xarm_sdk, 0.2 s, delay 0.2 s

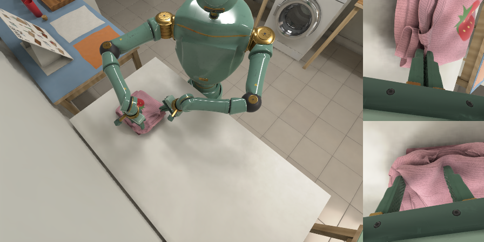R 561 -288 64, 4 -4 -100, -33 -94 2, 62. L 439 -183 71, -5 -73 -68, -37 -62 69, 3. Base. Camera 872 64 948, -40 -13 -91, -26 97 -2
right.set_servo_cartesian([560.9, -287.9, 64.1, 178.8, -3.0, -19.3])
right.set_gripper_position(477)
left.set_servo_cartesian([439.0, -183.4, 70.9, 134.9, -13.9, -17.4])
left.set_gripper_position(23)
base.move(0.0, 0.0, 0.0)

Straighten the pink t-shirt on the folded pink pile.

right.set_servo_cartesian([561.0, -287.9, 63.5, 178.9, -3.0, -19.3])
left.set_servo_cartesian([437.5, -184.4, 73.2, 134.8, -13.8, -17.4])
left.set_gripper_position(180)
base.move(0.1, 0.1, 0.0)
